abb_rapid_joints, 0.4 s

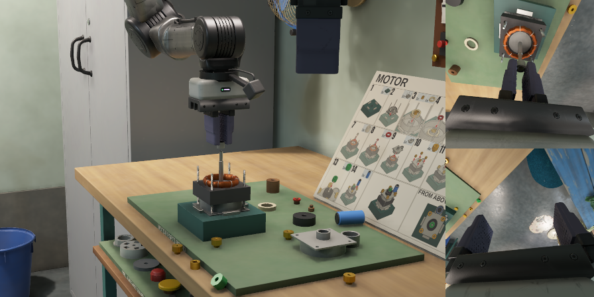R joints 52 61 -60 122 73 -95 55, 420 -300 361, 0 0 -100, 0 -100 0, 94. L joints 8 45 -53 129 33 -94 3, 267 202 177, 0 0 -100, -86 -51 0, 13. Torso joints 590. Base. Camera 400 -1014 418, -10 97 -21, 99 10 0
T_ROB_R: MoveAbsJ [51.7,61.3,-60.2,122.0,72.7,-95.0,55.2], vmax, fine, tool0;
T_ROB_R: g_MoveTo 94.0;
T_ROB_L: MoveAbsJ [8.3,45.4,-52.6,129.0,33.0,-93.9,2.9], vmax, fine, tool0;
T_ROB_L: g_MoveTo 12.6;
Set_torso [590.4];
Set_base [0.0,0.0,0.0];

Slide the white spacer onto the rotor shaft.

T_ROB_L: MoveAbsJ [8.2,45.2,-52.9,128.0,32.6,-93.0,2.6], vmax, fine, tool0;
T_ROB_L: g_MoveTo 9.6;
